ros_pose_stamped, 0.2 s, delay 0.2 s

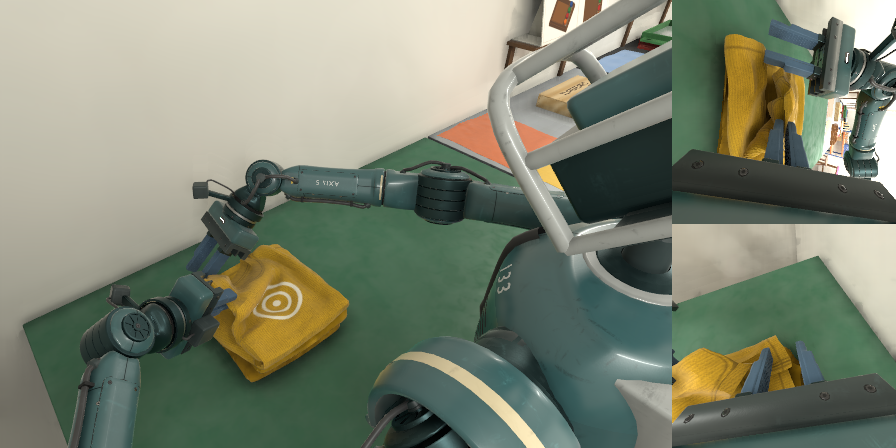R 585 226 76, 8 73 -68, 99 -11 0, 34. L 464 233 111, 36 -77 -52, -11 -59 80, 5. Base. Camera -24 410 638, 61 -50 -62, -65 -76 -1
right_pose: {position: {x: 0.5854, y: 0.2259, z: 0.0765}, orientation: {x: -0.682, y: -0.613, z: -0.298, w: 0.264}}
right_gripper: {position: 0.0339}
left_pose: {position: {x: 0.4638, y: 0.2329, z: 0.1106}, orientation: {x: 0.871, y: 0.034, z: 0.191, w: 0.451}}
left_gripper: {position: 0.0045}
base: {forward: 0.0000, left: 0.0000, turn_left: 0.000}

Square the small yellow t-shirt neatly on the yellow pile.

right_pose: {position: {x: 0.5842, y: 0.2243, z: 0.0685}, orientation: {x: -0.684, y: -0.613, z: -0.294, w: 0.265}}
left_pose: {position: {x: 0.4638, y: 0.2329, z: 0.1106}, orientation: {x: 0.871, y: 0.033, z: 0.191, w: 0.451}}
left_gripper: {position: 0.0041}
